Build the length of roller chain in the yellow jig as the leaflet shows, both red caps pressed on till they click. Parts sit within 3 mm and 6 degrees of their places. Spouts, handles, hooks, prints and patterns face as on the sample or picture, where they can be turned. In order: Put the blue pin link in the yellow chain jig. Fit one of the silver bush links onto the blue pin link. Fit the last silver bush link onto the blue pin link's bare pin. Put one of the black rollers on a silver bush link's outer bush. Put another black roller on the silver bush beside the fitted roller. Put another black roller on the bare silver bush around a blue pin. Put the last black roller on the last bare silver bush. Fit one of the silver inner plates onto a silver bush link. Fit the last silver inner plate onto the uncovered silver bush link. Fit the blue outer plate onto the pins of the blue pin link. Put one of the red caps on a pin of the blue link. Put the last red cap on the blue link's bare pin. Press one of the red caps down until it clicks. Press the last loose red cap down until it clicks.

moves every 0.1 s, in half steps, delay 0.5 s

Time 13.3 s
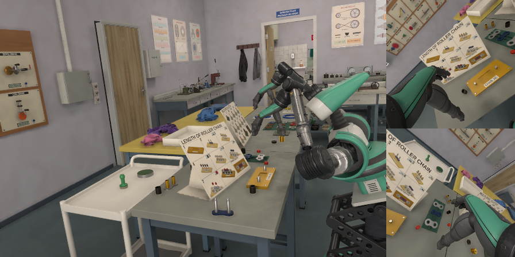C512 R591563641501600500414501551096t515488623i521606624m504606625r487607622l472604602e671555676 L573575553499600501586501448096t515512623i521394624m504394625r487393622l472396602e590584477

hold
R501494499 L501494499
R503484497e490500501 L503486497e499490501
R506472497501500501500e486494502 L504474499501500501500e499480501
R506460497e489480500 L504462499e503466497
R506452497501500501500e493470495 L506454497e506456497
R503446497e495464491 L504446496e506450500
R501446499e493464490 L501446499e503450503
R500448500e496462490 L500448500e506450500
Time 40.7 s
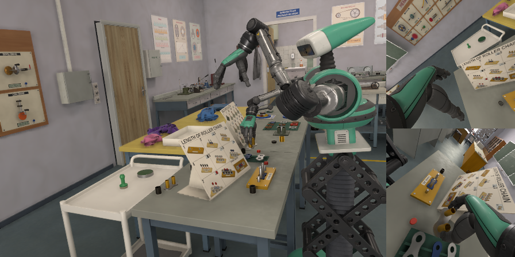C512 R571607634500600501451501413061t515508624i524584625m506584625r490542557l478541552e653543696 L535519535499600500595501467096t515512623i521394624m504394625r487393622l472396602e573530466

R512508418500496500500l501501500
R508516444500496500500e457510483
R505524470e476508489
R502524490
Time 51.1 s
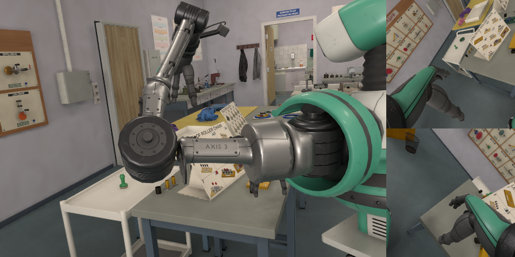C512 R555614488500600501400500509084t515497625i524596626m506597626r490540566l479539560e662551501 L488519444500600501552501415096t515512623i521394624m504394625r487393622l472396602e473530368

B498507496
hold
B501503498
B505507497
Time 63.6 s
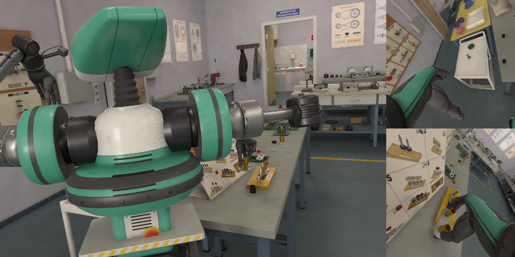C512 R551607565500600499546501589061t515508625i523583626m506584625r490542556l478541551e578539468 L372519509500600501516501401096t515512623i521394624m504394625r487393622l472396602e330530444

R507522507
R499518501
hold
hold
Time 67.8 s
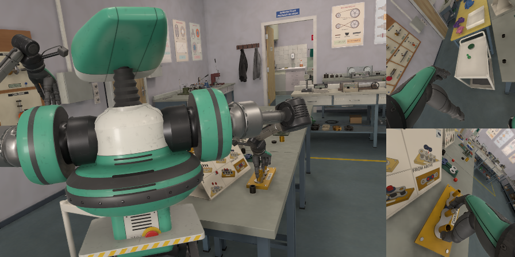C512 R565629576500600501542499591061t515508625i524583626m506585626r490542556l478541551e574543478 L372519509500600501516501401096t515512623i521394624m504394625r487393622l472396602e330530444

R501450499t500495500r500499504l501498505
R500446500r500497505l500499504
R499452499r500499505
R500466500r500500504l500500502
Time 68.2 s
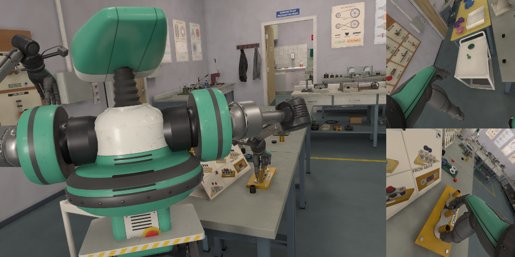C512 R565628576500600502542499591066t515505625i524586626m506587626r490542556l478541551e574543477 L372519509500600501517501401096t515512623i521394624m504394625r487393622l472396602e330530444

R500478500r500501503
Rr500500502l500500502
Rr500500502l500500502
hold
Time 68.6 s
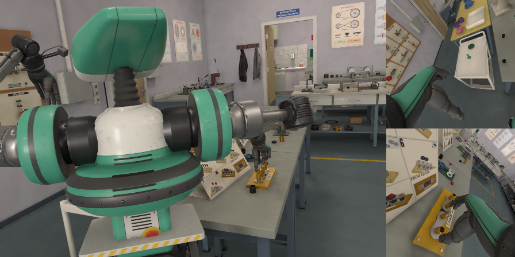C512 R565618576500600502542498591079t515500625i524594626m506594626r490540561l478540555e576541474 L372519509500600501517501401096t515512623i521394624m504394625r487393622l472396602e330530444

hold
Rl501500501
R499498499t500502500i500499500m500498500l501499501
R489494494t500507500i500493500m500492500
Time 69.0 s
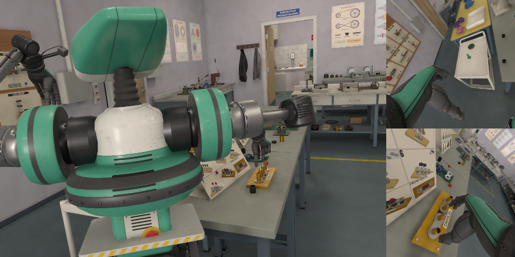C512 R565614576500600502542499591080t515500625i524594626m506594626r490540565l478540558e576540473 L372519509500600501516501401096t515512623i521394624m504394625r487393622l472396602e330530444

R477492484t500511500i500490500m500488500
R452492468500502500500t500511500i500490500m500488500
R427496453t500510500i500490500m500489500
R409498443500502500500t500508500i500496500m500495500
R402500435499502501500t500502500i500496500m500496500
R399500435499504501500t500502500i500497500
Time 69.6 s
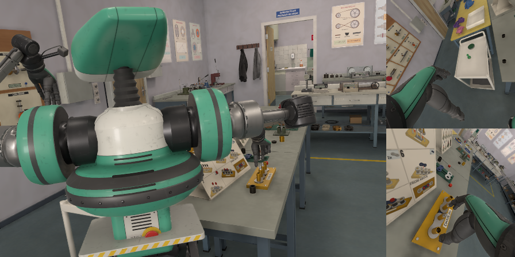C512 R564614575500600501542499591071t515504625i524590626m506589626r490541566l479539559e576540472 L372519509500600501516501401096t515512623i521394624m504394625r487393622l472396602e330530444

R399500435t500502499i500497499m500497499
R396500435497502500500t500501500m501500500e494498520
R398500434497502500500t500501500i500499500e488500528
R399500435m500501500e483500538
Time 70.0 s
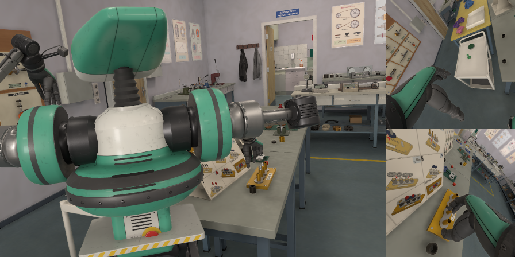C512 R549613565500600502543498590048t515516625i524580626m506578626r490541566l479539559e578540469 L372519509500600501516501401096t515512623i521394624m504394625r487393622l472396602e330530444

R398502434497502500500
R399500435500504500500
R399500435
R398502437497502500500
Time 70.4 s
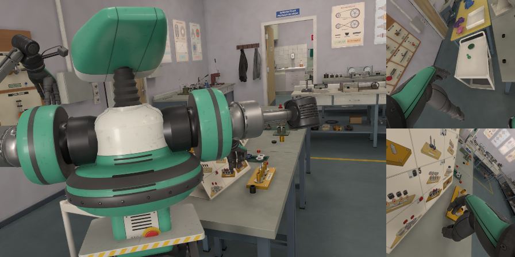C512 R529613552500600501545499589044t515517624i524576625m506576625r490541566l479539559e577540472 L372519509500600501516501401096t515512623i521394624m504394625r487393622l472396602e330530444

R396500441497502500500e435514582
R390500460e419516589
R387500484e402518588
R385500514e392518581
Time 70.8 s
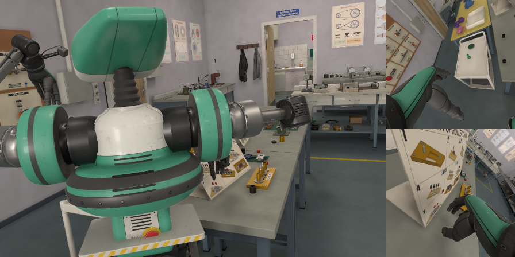C512 R508613538500600502547498588044t515518625i524576626m506576625r490541566l479539559e571542482 L372519509500600501517501401096t515512623i521394624m504394625r487393622l472396602e330530444

R387500534e391514568
R389498545e392512554
R392498548500498500500e395508543
R406498563500488500500e415502529
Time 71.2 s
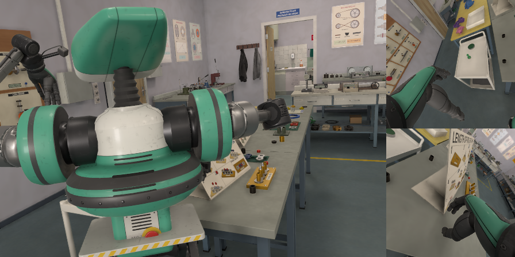C512 R487613528500600501548499588044t515518625i524576626m506576625r490541566l479539559e555546499 L372519509500600501516501401096t515512623i521394624m504394625r487393622l472396602e330530444

R424498576500478500500e440494518
R450498587501468501500e473488509
R471498589501462501500
R484500591501458501500
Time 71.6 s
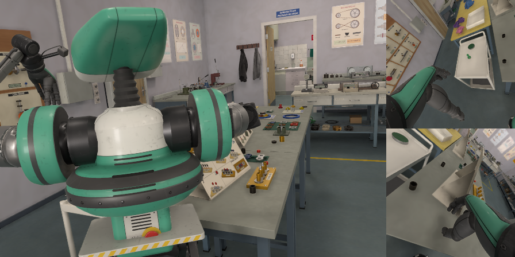C512 R464613534501600500548499587044t515518625i524576626m506576625r490541566l479539559e533548511 L372519510500600501516501401096t515512623i521394624m504394625r487393622l472396602e330530444

R485500590501458501500
R488518582501462501500
R489540568503468500500e487512501
R494558544503480500500e486520499
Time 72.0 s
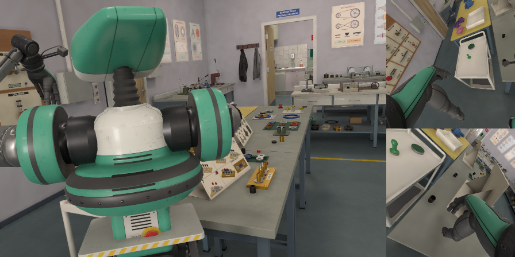C512 R449613549501600500534500594044t515518625i524576626m506576625r490541566l479539559e524547514 L372519509500600501517501401096t515512623i521394624m504394625r487393622l472396602e330530444

R501564521e487526498
R504556507e492524497
R504536502
hold
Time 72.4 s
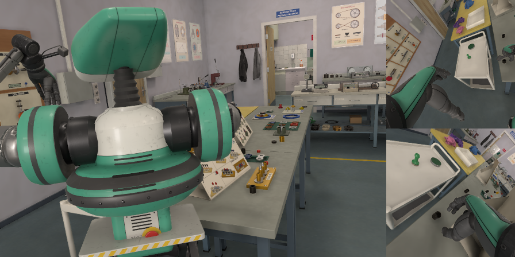C512 R446616566501600500508500600044t515518625i524576626m506576625r490541566l479539559e523547514 L372519509500600501517501401096t515512623i521394624m504394625r487393622l472396602e330530444

R501506499500498500500
hold
hold
hold
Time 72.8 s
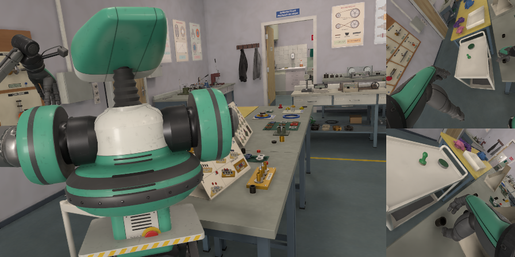C512 R445627570501600500502500600043t515518625i524576626m506576625r490541566l479539559e520552513 L372519509500600501517501401096t515512623i521394624m504394625r487393622l472396602e330530444

R499516499t500503500i500497500m500497500
R499532499500502500500t500505500i500495500m500495500
R499540499t500501500i500499500m500499500
R499532501t500506499i500497499m500498499r500500499l500500499
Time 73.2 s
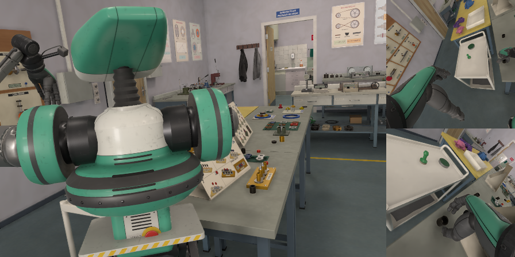C512 R445629570501600501501499600043t515518625i524576626m506576625r490541566l479539559e520552513 L372519509500600501516501401096t515512623i521394624m504394625r487393622l472396602e330530444

R500520500t500502500i500499500m500498500r500499500l500501500
Rt500503500i500497500m500498500l500501500
Rt500506499i500496500m500497500r500500498l500500499
Rt500499500i501500500m500500501r500501500l500499500
Ri500502500r500500501
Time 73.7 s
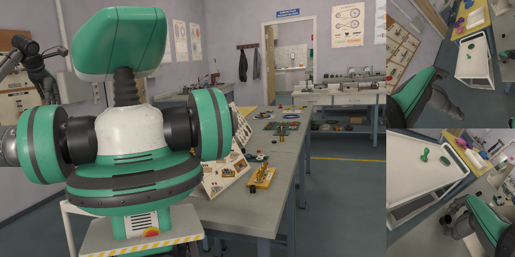C512 R445634570501600500502500600037t515521625i524573626m506573625r490541566l479539559e518556513 L372519509500600501517501401096t515512623i521394624m504394625r487393622l472396602e330530444

Rt500502500i500495500m500496500
Rt500504500i500495500m500494499
Ri500495500m500494500
Rt500503500i500497500m500496500
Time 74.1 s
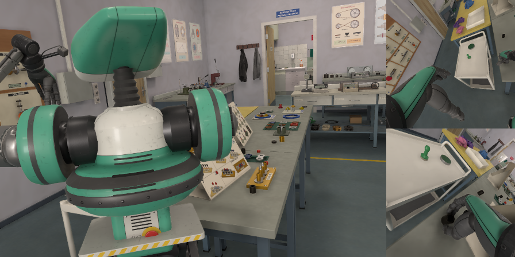C512 R445636570501600500502500600028t515526624i524569625m506570625r490540565l479539559e518556513 L372519509500600501517501401096t515512623i521394624m504394625r487393622l472396602e330530444

Rt500501500i500499500m500499500
Rt500507498i499497499m500498498r500501498l500501499
Rt501512496i499495498m500496497r500500497l501500497
Rt501513496i499494498m500495497r500500497l501501497
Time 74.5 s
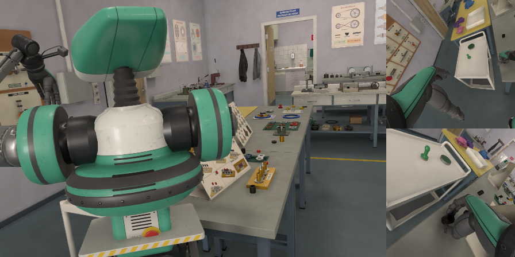C512 R445636570501600500502500600024t515527624i524566625m506566625r490540566l479539559e518556513 L372519509500600501516501401096t515512623i521394624m504394625r487393622l472396602e330530444

R500492500t501512497i499493498m500494498r500500497
R499480499r500500497l501501498
R500456497r500500497l500500498
R502428496500498500500r500500497l500500498e520462506
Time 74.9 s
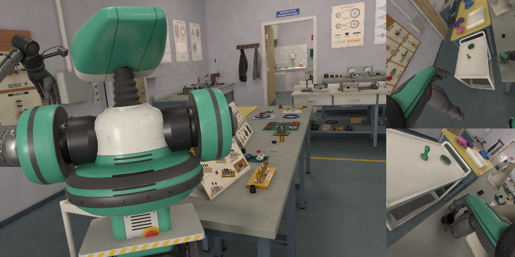C512 R445636570501600500502500600022t515528624i524565625m506565625r490540565l478539559e518556513 L372519509500600501516501401096t515512623i521394624m504394625r487393622l472396602e330530444

R506406489500492500500e532448505
R512398475500484500500r500501497l500501498
R521414461500476500500
R527442447499468499500
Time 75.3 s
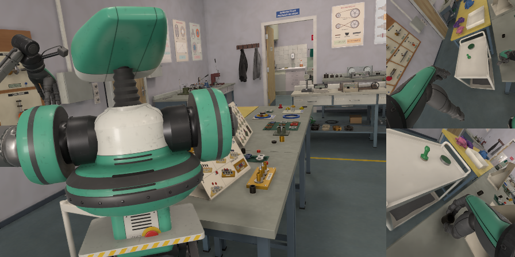C512 R445634570501600500502500600021t516529624i524564625m506565624r490540561l479540555e519555513 L372519509500600501516501401096t515512623i521394624m504394625r487393622l472396602e330530444

R531470439499462499500r499501499l500501499
R531488436499460499500e572484472
R532498438500460500500e569486469
R532502438497460500500r500501499l500500499
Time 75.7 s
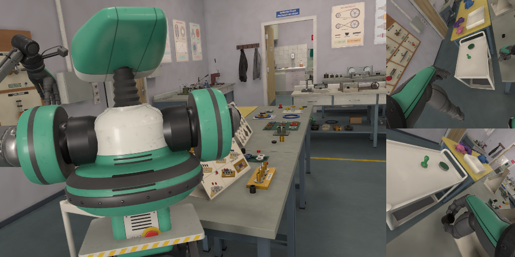C512 R446616567500600501494499600021t516529624i524564625m506565624r491541558l479540553e529545513 L372519509500600501516501401096t515512623i521394624m504394625r487393622l472396602e330530444

R532502438497460500500
R531500436499460501500
R536500436500460500500
R546500432499460499500
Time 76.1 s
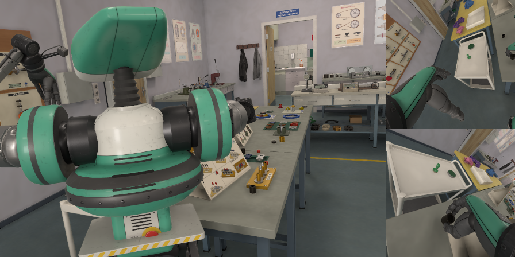C512 R453610555501600501469499595021t516529624i524564625m506565624r490542557l478542552e543541508 L372519509500600501516501401096t515512623i521394624m504394625r487393622l472396602e330530444

R563500433499466499500
R584500438499474501500
R602500451499482501500
R612500470
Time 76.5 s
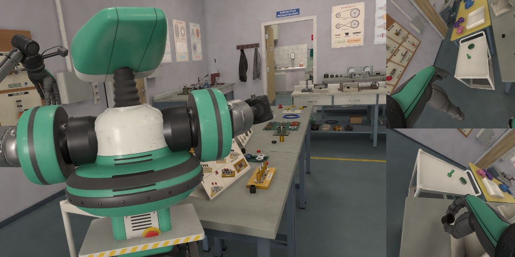C512 R459610542500600501444499583021t516529624i524564625m506565624r490542556l478541551e556541499 L372519509500600501516501401096t515512623i521394624m504394625r487393622l472396602e330530444

R615500494
R615500519499500499500
R612500538
R607500551499498499500
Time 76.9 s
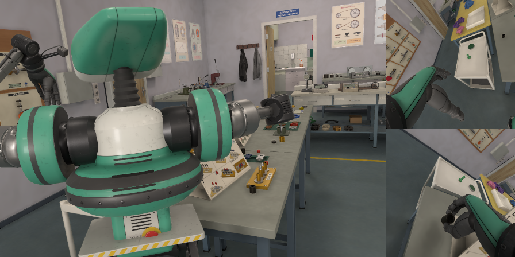C512 R473610530500600501427499568021t516529624i524564625m506565624r490542556l478541551e571540482 L372519509500600501516501401096t515512623i521394624m504394625r487393622l472396602e330530444

R605500558
R602498560500498500500
R602500560500498500500
R602498560501496499500
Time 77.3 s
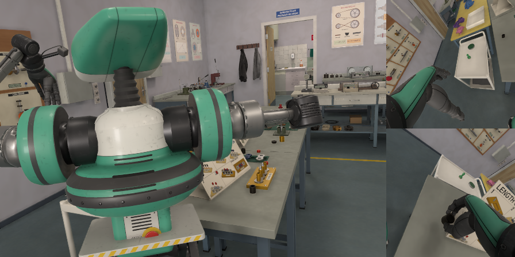C512 R496610530500600501425499567021t516529624i524564625m506565624r490542556l478541551e580540462 L372519509500600501516501401096t515512623i521394624m504394625r487393622l472396602e330530444

R602500560
R600500560
R600500560
R601500562500498500500
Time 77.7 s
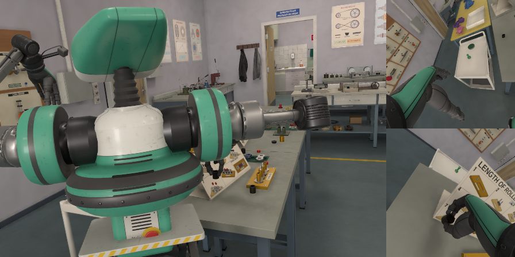C512 R517610542500600501425499566021t516529624i524564625m506565624r490542556l478541551e581539459 L372519509500600501517501401096t515512623i521394624m504394625r487393622l472396602e330530444

R600502560e485494552
R597510557500498497500
R584520550
R558538533500498497500
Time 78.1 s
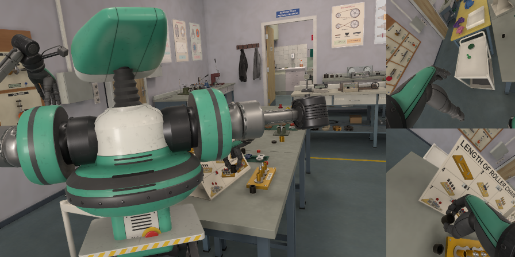C512 R538610554500600501424499565021t516529624i524564625m506565624r490542556l478541551e580539463 L372519509500600501516501401096t515512623i521394624m504394625r487393622l472396602e330530444

R532542520
R512534508
R503522500
R501508499
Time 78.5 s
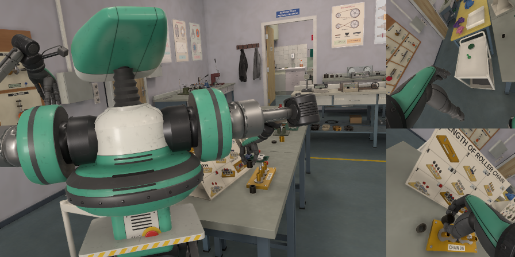C512 R557611566500600501423500564021t516529624i524564625m506565624r490542556l478541551e575539475 L372519509500600501517501401096t515512623i521394624m504394625r487393622l472396602e330530443

hold
hold
hold
Rt500512497m500495499r500501500
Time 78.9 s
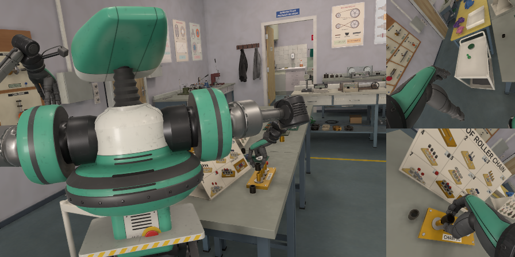C512 R563619570500600501422500563021t516529624i524564625m506565624r490542556l478541551e573542480 L372519510500600501517501401096t515512623i521394624m504394625r487393622l472396602e330530443

hold
hold
R500502500497500503500
R500506500494500505500
R500508500
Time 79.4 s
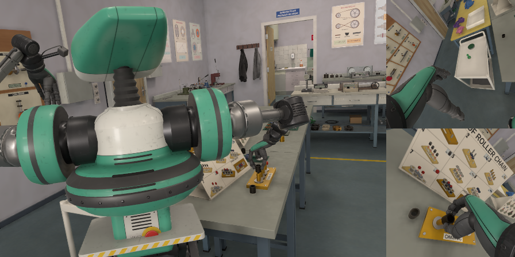C512 R563620570501600501422500563021t516529624i524564625m506565624r490542556l478541551e573542480 L372519509500600501516501401096t515512623i521394624m504394625r487393622l472396602e330530443

R500506500
R500504500
R500506500
R500514500
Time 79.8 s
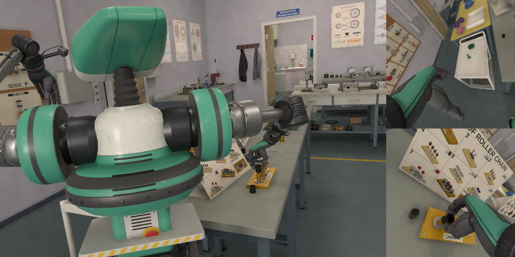C512 R563620570500600500422500563021t515529624i524564625m506565625r490543556l478541551e572542481 L372519509500600501516501401096t515512623i521394624m504394625r487393622l472396602e330530443

R500524500
R500528500
R500528500
R500524500
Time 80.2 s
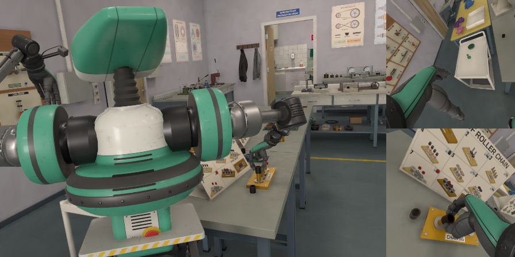C512 R563621570498600498422500563021t515529624i524564625m506565625r490543556l478541551e571543482 L372519509500600501516501401096t515512623i521394624m504394625r487393622l472396602e330530444

R500522500t501512497m499494498
R500514500
R500508500
R500502500
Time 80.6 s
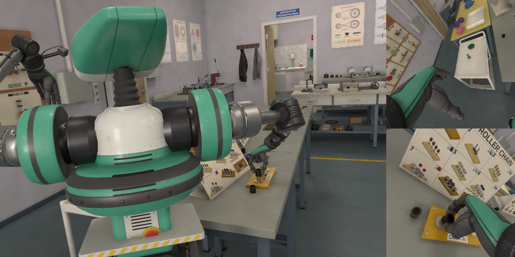C512 R563626570498600498422500563021t515529624i524564625m506565625r490543556l478541551e570545483 L372519509500600501516501401096t515512623i521394624m504394625r487393622l472396602e330530443

hold
hold
Rt501509498i500495499m500496498
R500498500t500503499i500498499m500498499
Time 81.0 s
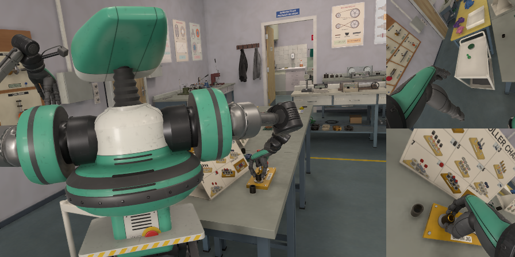C512 R563630570498600498422500563020t515529624i524564625m506565625r490543556l478541551e569547484 L372519509500600501517501401096t515512623i521394624m504394625r487393622l472396602e330530443

Rt500499500i500501500m500501500
R500496500t500499500i499502500m500501500
R500488500t500499500i500502500m500502500
R500474500t500498500i500503500m500503500
R501450499t500494500i500505500m500506500r500499501l500499501
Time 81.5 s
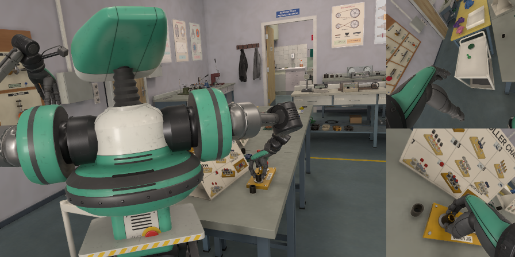C512 R563631570498600498422500563021t515529624i524564625m505565625r490543556l478541551e569547484 L372519509500600501517501401096t515512623i521394624m504394625r487393622l472396602e330530443

R504430496t500491500i500508500m500509500r500500503
R516416488i500507500r500499504l500499504
R532412479m501504500r500499503
R548412469r500497504l501499506
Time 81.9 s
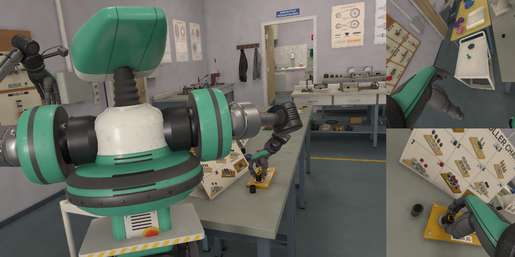C512 R563629570498600498422500563025t515527624i524567625m505567625r490543556l478541551e569546484 L372519509500600501516501401096t515512623i521394624m504394625r487393622l472396602e330530444

R557414464r500498504
R564416460r500498503l501499504
R565418459r500500502
R567418457r500500502
